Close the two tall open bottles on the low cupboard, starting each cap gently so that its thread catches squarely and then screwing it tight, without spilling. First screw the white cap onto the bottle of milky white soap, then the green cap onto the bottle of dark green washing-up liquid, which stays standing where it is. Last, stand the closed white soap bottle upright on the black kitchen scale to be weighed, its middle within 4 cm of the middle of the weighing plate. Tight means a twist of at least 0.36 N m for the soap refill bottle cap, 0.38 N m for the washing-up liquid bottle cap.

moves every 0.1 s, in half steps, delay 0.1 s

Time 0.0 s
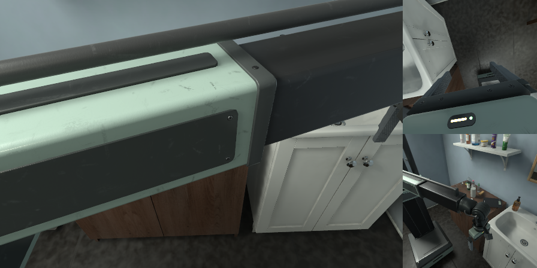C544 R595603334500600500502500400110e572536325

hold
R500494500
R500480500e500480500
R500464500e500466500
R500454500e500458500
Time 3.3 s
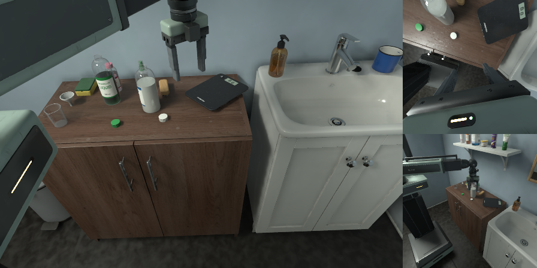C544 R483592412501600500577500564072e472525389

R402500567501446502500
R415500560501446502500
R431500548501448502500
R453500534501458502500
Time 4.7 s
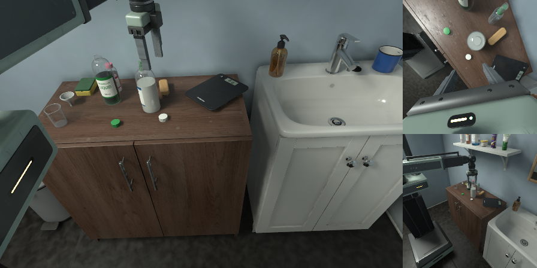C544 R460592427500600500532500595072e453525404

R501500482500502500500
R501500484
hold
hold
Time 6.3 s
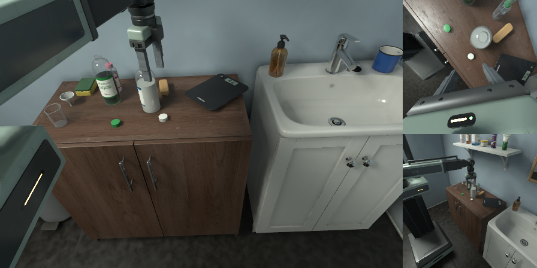C544 R460600424500600500533500594072e453532400

R500556500e502542499
R500556500e502542499
R500556500e502542499
R500556500e502542499
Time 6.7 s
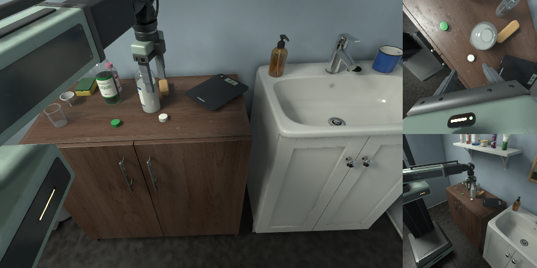C544 R460610424500600500533500594072e453542400

R500558500e502542499
R500554500e502542499
R500554500e502542499
R500556500e502542499
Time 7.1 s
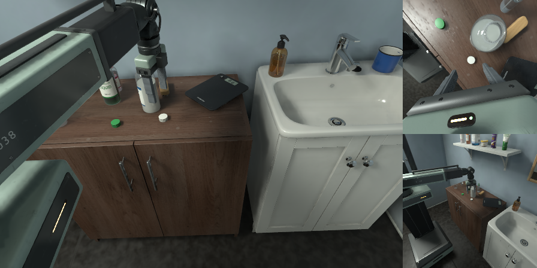C544 R460620424500600500533500594072e453552400

R500556500e502542499
R500556500e502542499
R500550500e502542499
R500542500e502542499
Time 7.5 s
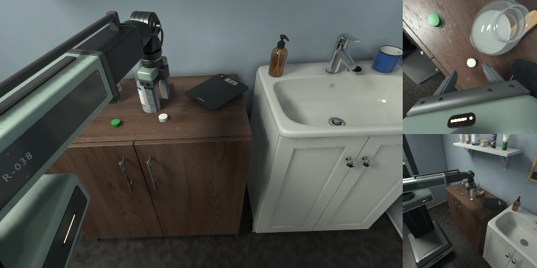C544 R460630424500600500533500594072e453562400

R499526498e502526499
hold
R500498500
hold
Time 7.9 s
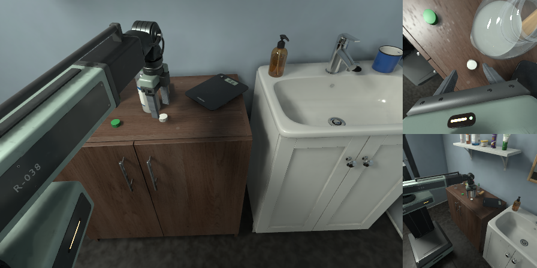C544 R460635424500600500533500594072e453568399

hold
R502500499500500500486
hold
R502500499
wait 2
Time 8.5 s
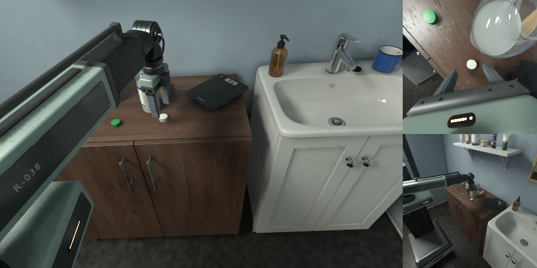C544 R460635424500600500533500594063e453568399

hold
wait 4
R500506500
R500518500e503520500
R500534500e503532500
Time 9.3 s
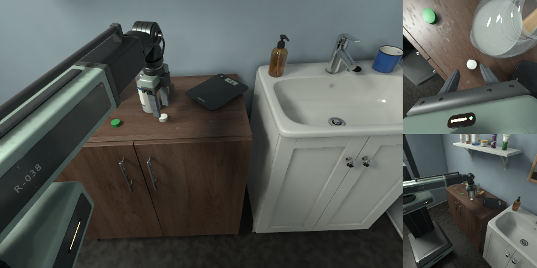C544 R460636424500600500533500594058e453568399

R500544500e503542500
R500546500e503544500
R500536500e503536500
R500518500e503520500
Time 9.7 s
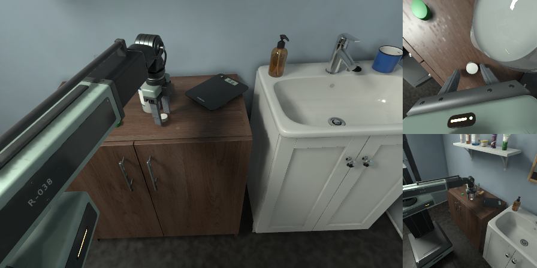C544 R460645424500600500533500594058e454577399

R500504500
hold
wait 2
R498500501
R494500502500500500460
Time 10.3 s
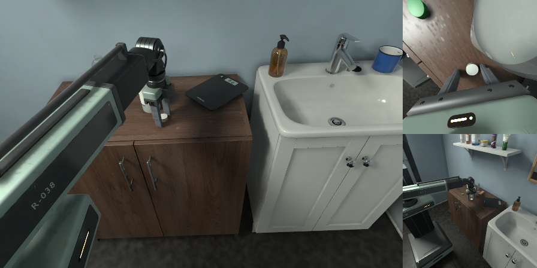C544 R460646424500600500533500594058e453579399

R494500502500500500460
R497500500500500500460
R500500500500500500460
R500500500500500500490
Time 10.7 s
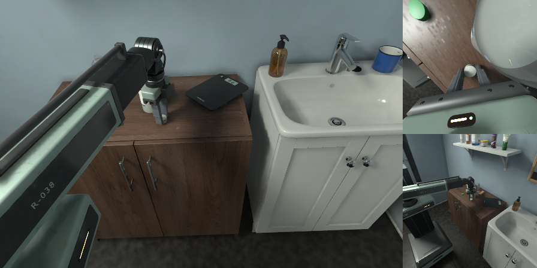C544 R459646424500600500533500594031e453579400

R500500500500500500490
R500500500500500500490
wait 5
R500498500
R500490500e503490500
R500478500e503478500
R500466500e502466499
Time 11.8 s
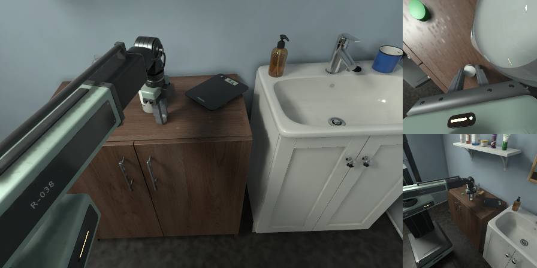C544 R459645424500600500533500594031e453577400

R500456500e502460499
R500448500e502456499
R500442500e502456499
R500442500e502458499
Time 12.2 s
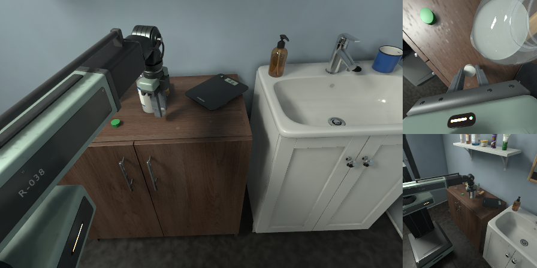C544 R459637424500600500533500594031e453570400

R500444500e502458499
R500442500e502458499
R500442500e502458499
R500444500e502458499
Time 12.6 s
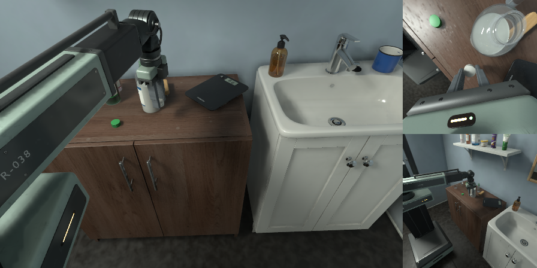C544 R459627424500600500533500594031e453560400

R500442500e502458499
R500444500e502458499
R500444500e502458499
R500444500e502458499
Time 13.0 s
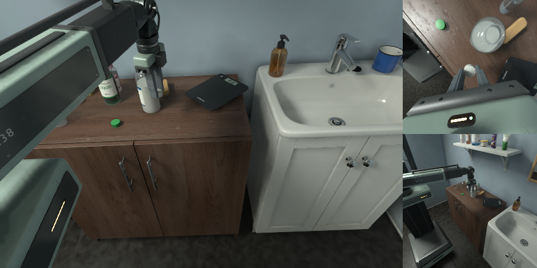C544 R459615424500600500533500594031e453547400

R500444500e502458499
R500444500e502458499
R500444500e502458499
R500450500e502458499
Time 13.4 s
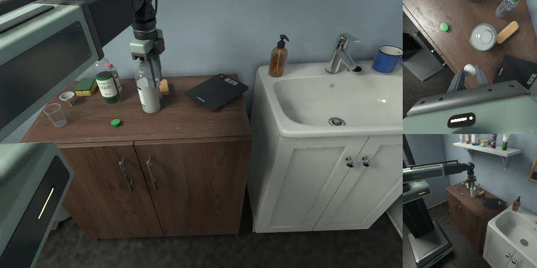C544 R459607424500600500533500594031e453540400

R500460500e502462499
R499476498e502478499
hold
R500502500
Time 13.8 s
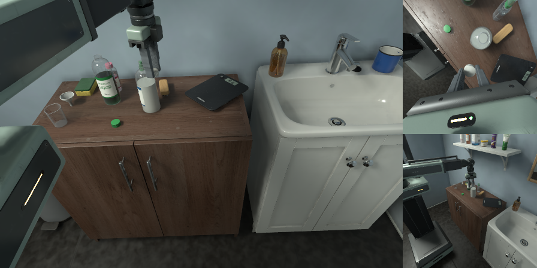C544 R459599424500600500533500594031e453532400

hold
hold
R491500502500474500500
R480500503500444500500
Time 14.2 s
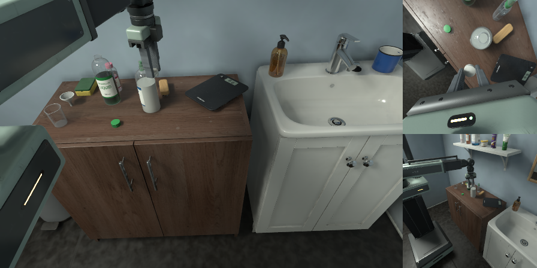C544 R459599424500600500533500594031e453532400

R461500505500424500500
R445500507500410500500
R438500507500404500500
R438500507500402500500
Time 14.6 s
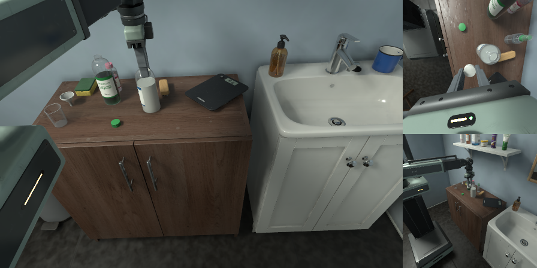C544 R451599425501600500479500598031e446532401

R445500507500402500500
R455500507498406501500
R468500504500426503500
R481500502501450502500
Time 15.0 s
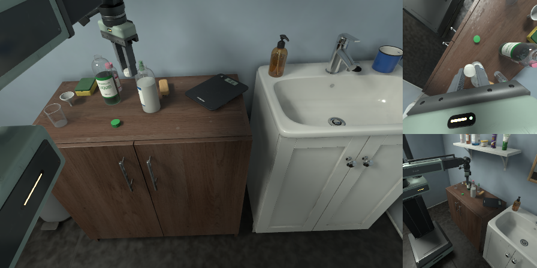C544 R439599427501600500418501558031e435532402

R493500500500474500500
R498500501
hold
hold
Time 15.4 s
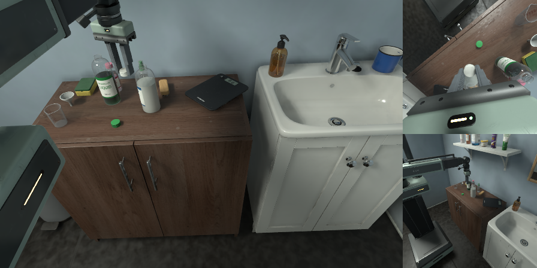C544 R436599427500600500407500536031e433532402

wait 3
R506500508
R513500520500502500500
R526500541500504500500
R534500555500504500500
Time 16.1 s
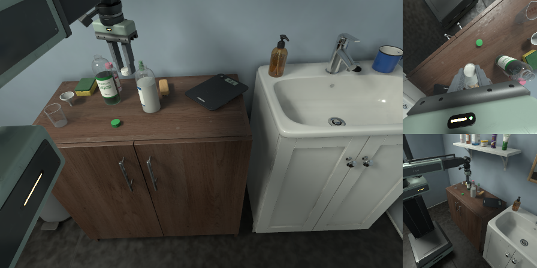C544 R438599429500600500407500537031e435532405

R534500555502504499500
R530500545502504499500
R520500530
R513500518501502502500
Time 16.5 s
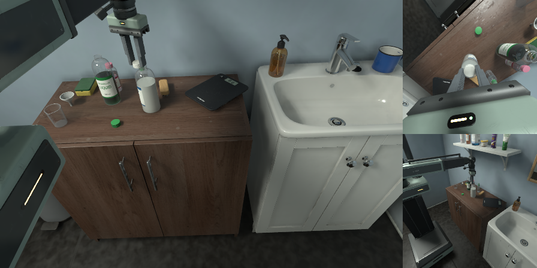C544 R445599441500600500409500541031e442532417

R506500508
hold
hold
hold
hold
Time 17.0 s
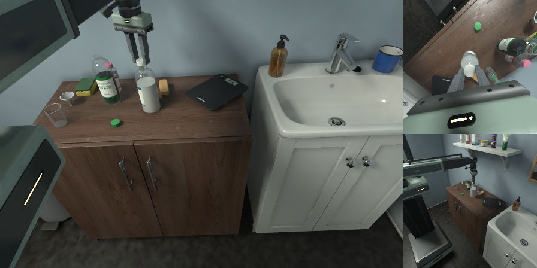C544 R447599443500600500409500541031e443532418

hold
hold
hold
R497500500
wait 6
R503500500
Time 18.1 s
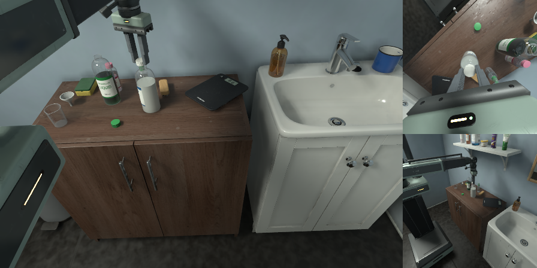C544 R446599443500600500409500541031e443532418

hold
hold
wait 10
R501500502
hold
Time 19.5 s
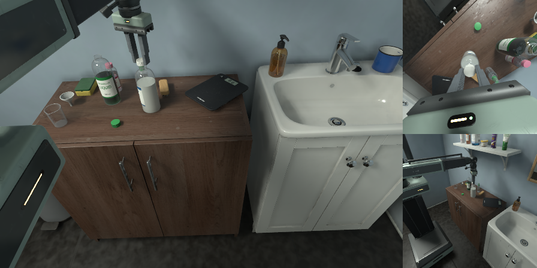C544 R447599443500600500409500541031e443532418

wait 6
R500502500
R500504500
R500504500
R500506500
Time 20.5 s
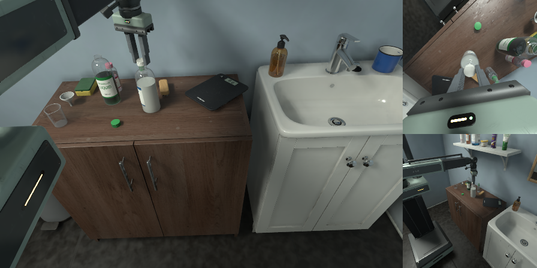C544 R447599443500600500409500541031e443532418

R500508500
R500508500
R500508500
R500508500
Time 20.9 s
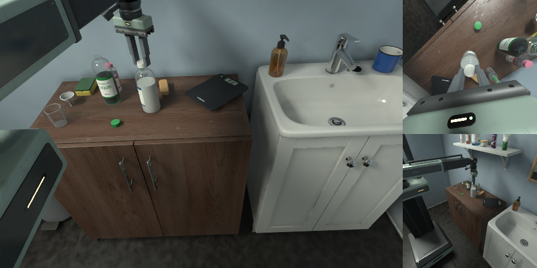C544 R447601443500600500409500541031e443534418

R500508500
R500508500
R500508500
R500506500
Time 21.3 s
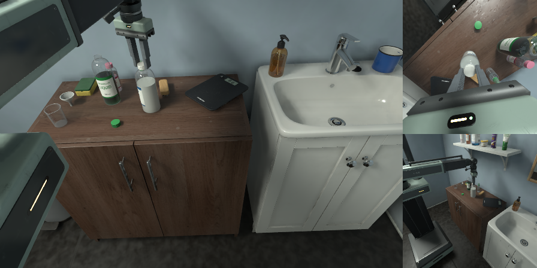C544 R447603443500600500409500541031e443536418

R500500500
hold
hold
hold
